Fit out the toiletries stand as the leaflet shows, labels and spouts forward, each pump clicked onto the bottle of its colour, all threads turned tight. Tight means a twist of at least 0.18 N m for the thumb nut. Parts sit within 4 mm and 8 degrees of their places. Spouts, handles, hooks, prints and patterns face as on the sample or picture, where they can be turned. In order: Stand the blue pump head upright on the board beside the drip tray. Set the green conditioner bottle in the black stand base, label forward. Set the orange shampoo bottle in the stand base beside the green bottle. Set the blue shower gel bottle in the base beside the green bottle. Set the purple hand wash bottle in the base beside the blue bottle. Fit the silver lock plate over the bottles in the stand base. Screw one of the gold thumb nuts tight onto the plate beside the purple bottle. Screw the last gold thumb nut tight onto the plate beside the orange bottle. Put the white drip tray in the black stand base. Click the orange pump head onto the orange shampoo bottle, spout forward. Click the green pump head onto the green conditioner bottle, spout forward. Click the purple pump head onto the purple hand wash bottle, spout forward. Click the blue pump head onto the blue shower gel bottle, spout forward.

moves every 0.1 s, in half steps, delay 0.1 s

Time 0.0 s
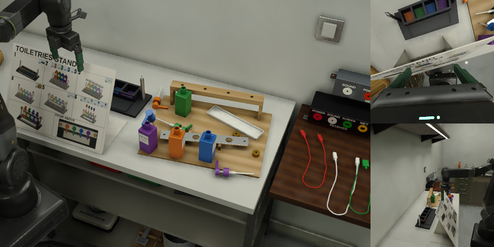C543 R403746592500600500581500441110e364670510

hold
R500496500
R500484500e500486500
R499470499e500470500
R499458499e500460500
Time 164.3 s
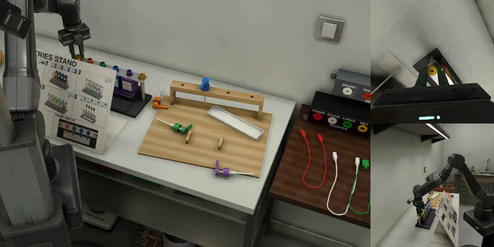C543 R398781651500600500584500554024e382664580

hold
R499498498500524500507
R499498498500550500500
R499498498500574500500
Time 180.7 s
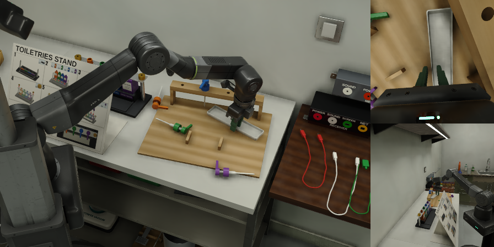C543 R549808580489599508564500577018e474708553

hold
R497498499500500500496
hold
R499498498500500500497
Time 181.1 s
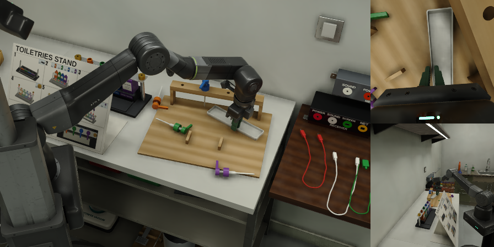C543 R549808580489599508564500577010e474708553

hold
R499498498502500499497
R497498499
hold
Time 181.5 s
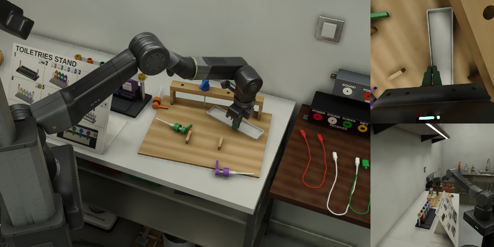C543 R549808580490599509564500577002e474708553

hold
R496488498
R494476495500500500506
R479462487500498500500
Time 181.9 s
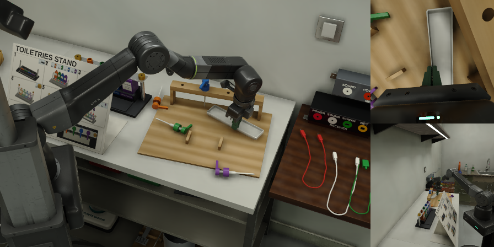C543 R549806579489599509564500577002e474706553

R463452482500492500500
R438446477500486500500
R418446479500482500500
R403454486500482500500
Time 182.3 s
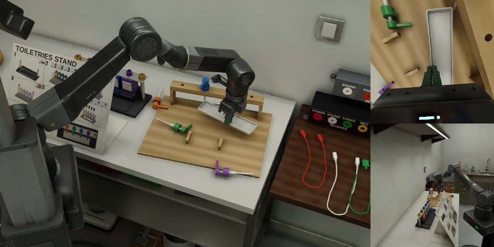C543 R536795575489599508556499583002e466688550

R397466498498486501500
R394480512498488501500
R393488520501490502500
R392490526501492502500
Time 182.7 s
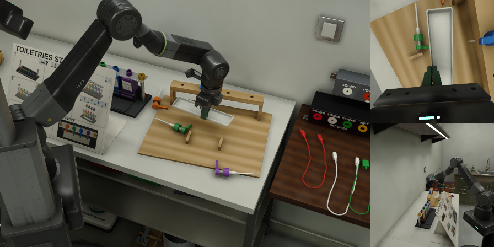C543 R514790577488599507548500588002e452673550

R392490526500492500500
R393492527500492500500
R397494530501494502500
R403496532501496502500
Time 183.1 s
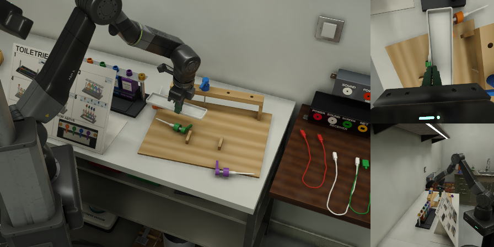C543 R491789583488599506543499590002e439664553

R409498533
R413498533500498500500
R417500535
R418500536
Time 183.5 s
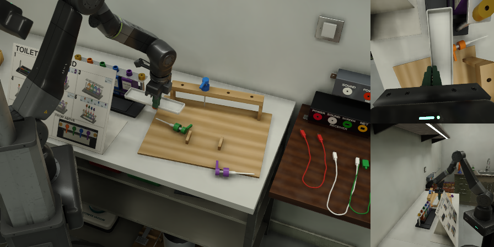C543 R472789590488599506542500591002e428659556

R418502536
R420502535
R420502535
R419502538
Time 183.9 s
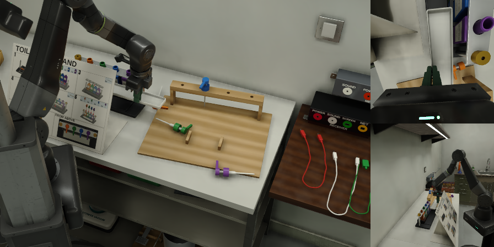C543 R455790599488599506542500591002e419657560

R419502538
R418502536
R420502535
R426504534
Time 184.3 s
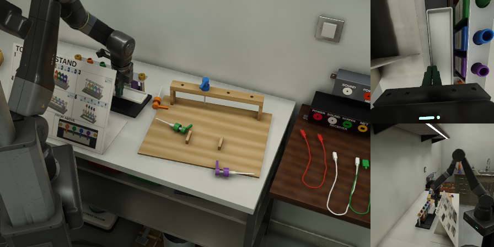C543 R437791607488599506542500591002e409656564

R435508530
R450516522
R464526515
R478534510
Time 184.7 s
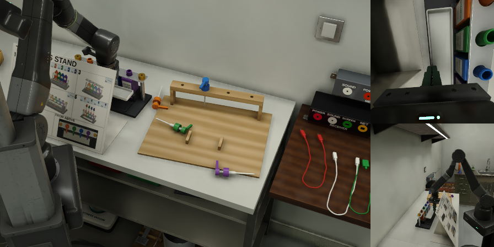C543 R426795612488599506542500591002e403658569

R487536506
R494532502
R497526499
R499516498
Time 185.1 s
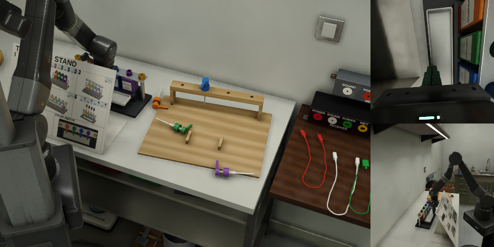C543 R425802614487599506542500591002e404662575

R499506498
hold
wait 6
R499500496
hold
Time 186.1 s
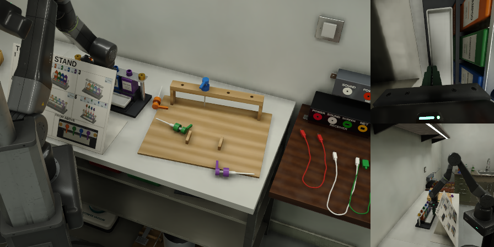C543 R425803614488599506542500591002e404663576

hold
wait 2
R502502499
R502506499
R500506500
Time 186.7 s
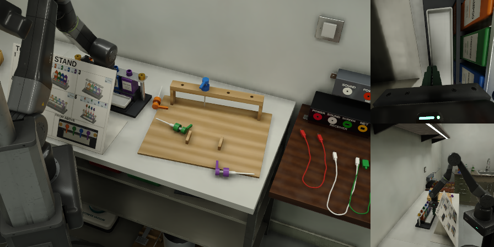C543 R425804613488599506542500591002e405663576

R499506498
R498508497
R498508497502502499500
R499508498
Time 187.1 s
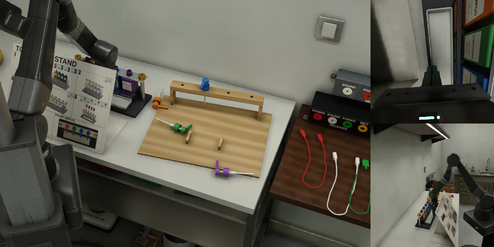C543 R425806613488599506542500591002e405665578

R499498498500500500500
hold
hold
hold
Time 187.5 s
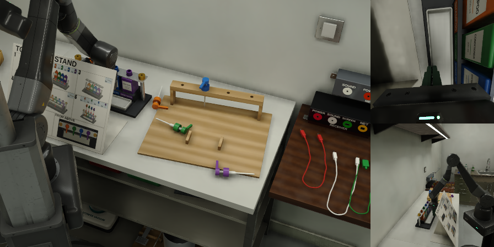C543 R425806614488599506542500591002e405665578

hold
hold
R499498498500500500516
hold
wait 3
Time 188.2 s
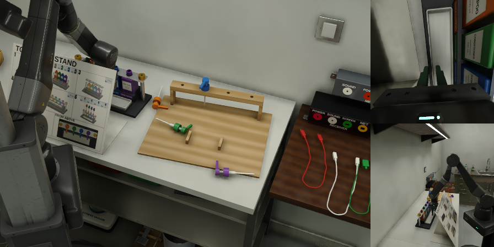C543 R425806614488599506542500591018e405665578

R498492497
R497480495
R497462495
R498444494
R498420494
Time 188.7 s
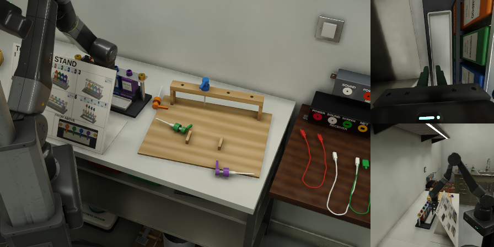C543 R425800613488599506542500591018e404660572

R498400497
R511390505499504498500
R533390513499510498500
R554414522496528501500
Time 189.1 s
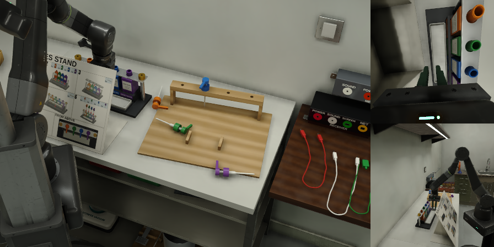C543 R427779614489599506544499590018e400650557

R564450526492552498500
R579478533491568497500
R593492540491572497500
R599498542491572497500
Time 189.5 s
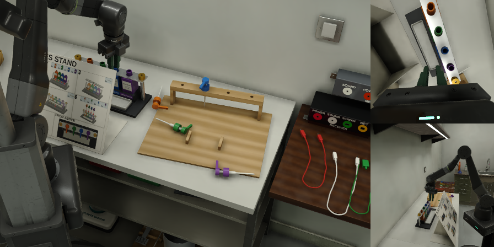C543 R442769620492600505576503565018e406653561

R596500541492572496500
R585506536494572495500
R574514530495572493500
R564524526495564493500
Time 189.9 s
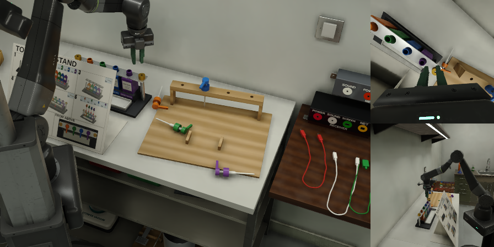C543 R463770629496600502599503516018e416661569

R557534524497552495500
R554560522499534496500
R548588521501514497500
R535596515
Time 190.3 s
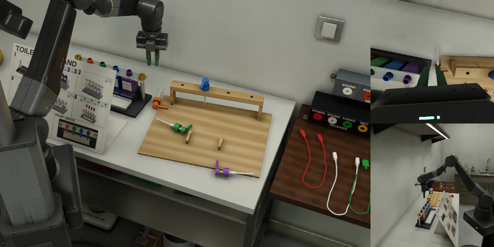C543 R475781635500600500599500483018e424673579

R519584506
R504560499
R498540497
R499524498
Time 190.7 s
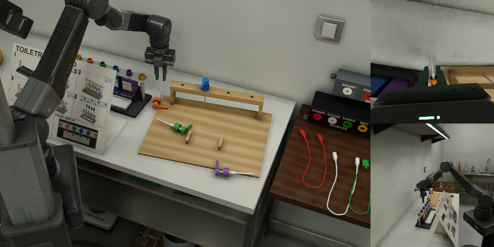C543 R479797637500600500599500483018e428682584

R499510498
R499502498
hold
hold
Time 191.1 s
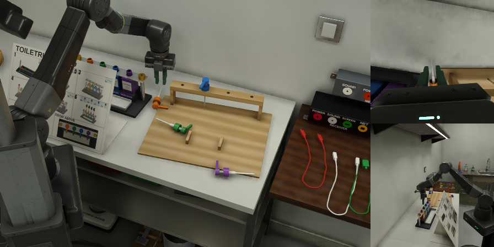C543 R479800637500600500599500483018e429683585

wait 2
R498506497
R498516497
R498530497
R498536497
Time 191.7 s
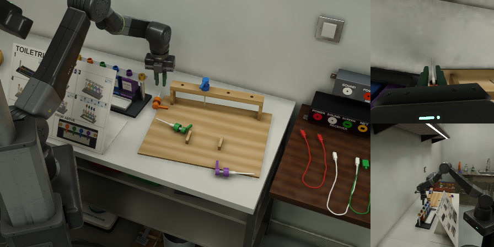C543 R479804636500600500599500483018e430685586

R498532497
R498522497500500500497
R499512498500500500496
hold
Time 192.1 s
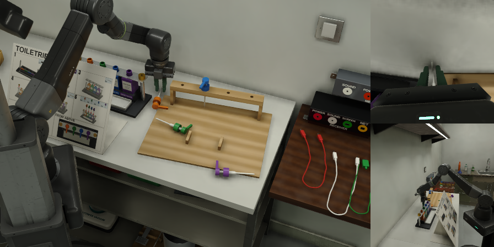C543 R479810636500600500599500483016e431688588

R499498498
R499498498500500500497
hold
R499498498500500500497
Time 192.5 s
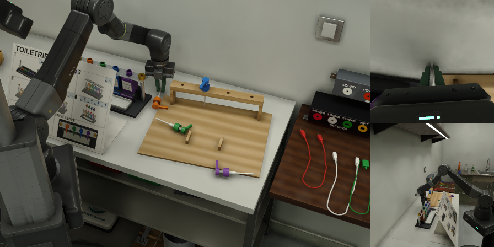C543 R479810637500600500599500483011e431688588

hold
R498498497500500500497
hold
hold
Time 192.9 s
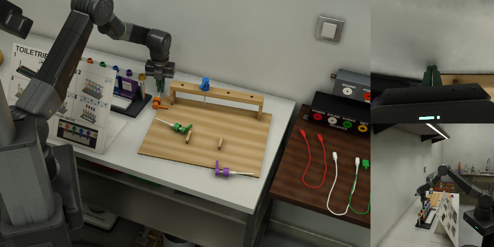C543 R479810636500600500599500483003e431688588

R500488500502502499500
R499476503502506499500
R503464508502510499508
R507458514500516500500
R515460521500526500500
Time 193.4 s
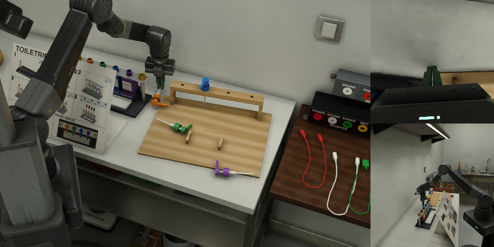C543 R480804638501600500597500477003e430686586

R522464529501538502500
R529468531501544502500
R529470531500548500500
R518480519500554500500
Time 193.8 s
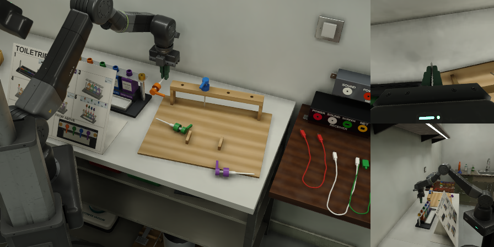C543 R485797645500600501587500451004e431689588

R505492507500560500500
R499498498500566500500
R499500498500568500500
R499500498500570500500
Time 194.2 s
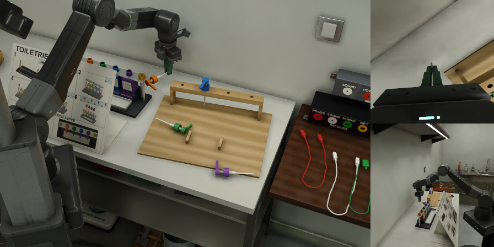C543 R486795647500600500555500417004e432690588

R496502498500570500500
R496500498502570499500
R498500497502570499500
R499500498501566502500
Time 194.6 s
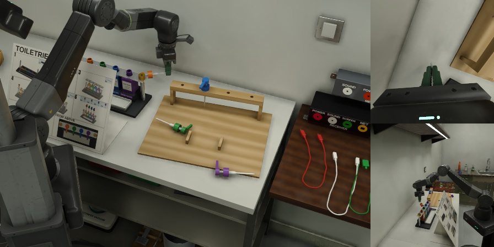C543 R486796647500600501506500400004e431689588

R499502498501560502500
R499504498500548500500
R496506498500534500500
R495518496500520500500
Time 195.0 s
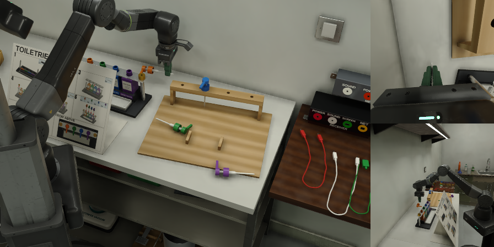C543 R486797647500600500466500406004e432690589

R494530495
R493536493500502500500
R493536493500502500500
R494532495502504499500
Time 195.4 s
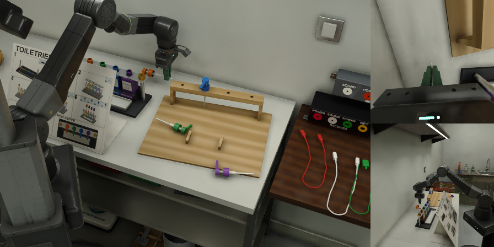C543 R485804646500600500459500409004e432694590

R494526495
R495514496
R496506498
hold
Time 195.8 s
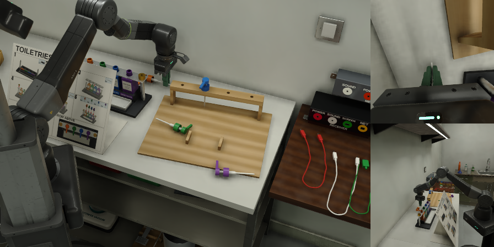C543 R484809646500600501458501409004e433695591

hold
hold
R499498498500500500513
hold
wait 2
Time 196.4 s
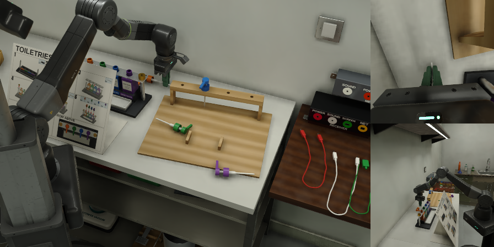C543 R484810646500600501458501409017e433695591

R499492498
R499482498
R496472498499500498528
R490466500495500493500
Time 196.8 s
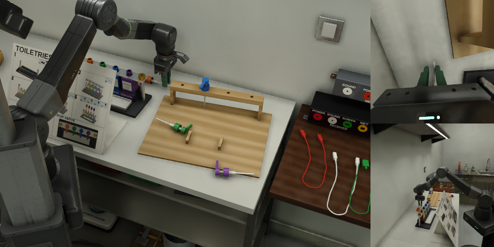C543 R484807646500600501458501409027e432693590

R482468505491500484500
R472480509487500475500
R466488511486500469500
R465488512485500467500
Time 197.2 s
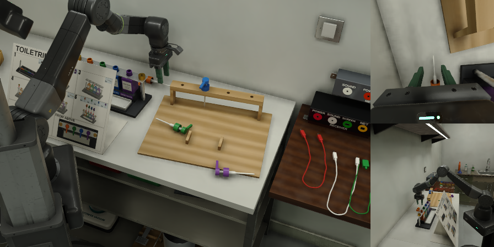C543 R480802647514599493458500409045e423690593

R465486512485500467500
R465486512485500467500
R466488514486500469500
R469488511488500472500
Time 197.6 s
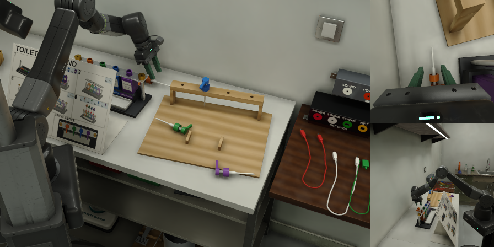C543 R472800651538591482458500409045e412691598

R477490506491500480500
R485492503493500486500
R489496502496500491500
hold
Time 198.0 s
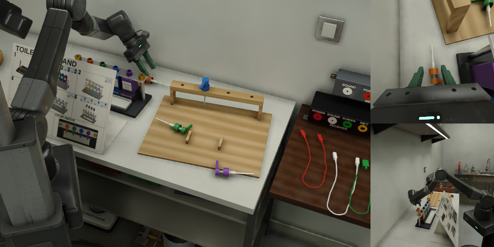C543 R468798653550583476458500409045e407694601

R496496498499500498500
hold
R499498498
hold
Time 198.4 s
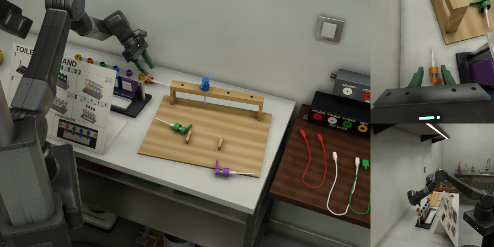C543 R467798653551582476458500409045e407694601

hold
hold
R498508497
R495520496501500502500
R495534496
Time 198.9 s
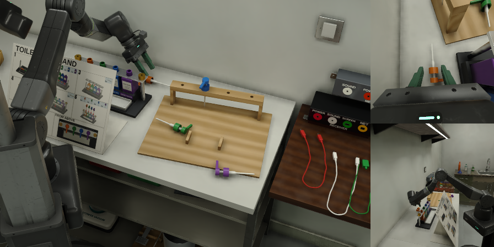C543 R467800653551583476458500409045e407695602

R495542496
R498538497
R499526498503500501497
R499514498
